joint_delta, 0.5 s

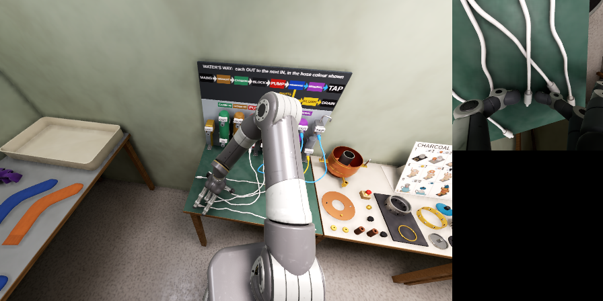R joints 11 57 26 113 -50 16 -94, 524 148 787, 3 20 -98, -75 65 11, 24, tips 0 -25 158, 30 125 157, 0 22 160, -30 122 159. Torso joints 844. Base. Head -8 48. Camera 18 146 1712, 66 -9 -74, -14 -99 0

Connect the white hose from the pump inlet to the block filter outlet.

R494509492494498492505499t500500500i500499500m500500500r500504497 B500500500
